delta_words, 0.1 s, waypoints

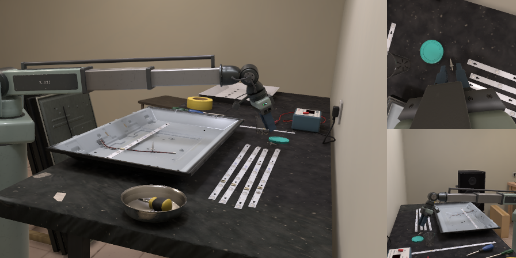R 318 358 1548, 47 88 9, 21 -1 -98, 24. Camera 433, 2 24 97, 100 -7 0

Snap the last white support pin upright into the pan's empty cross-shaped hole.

R right 15 down 19 away 7 ccw 2
